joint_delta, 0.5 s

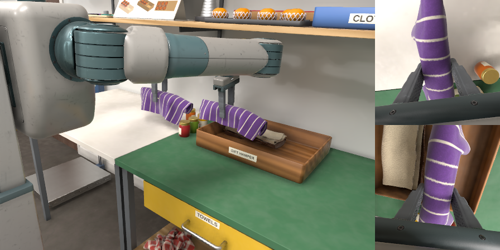R joints 87 26 -92 80 81 -82 -36, 735 -146 143, 14 0 -99, -99 -1 -14, 54. L joints 77 32 -74 82 77 -97 -42, 696 213 142, 0 0 -100, 100 1 0, 53. Torso joints 714. Base. Camera -279 -745 529, 73 58 -36, 63 -77 3

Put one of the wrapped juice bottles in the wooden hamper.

R501500500501500499501492 L500501501501501499501492 B500479500
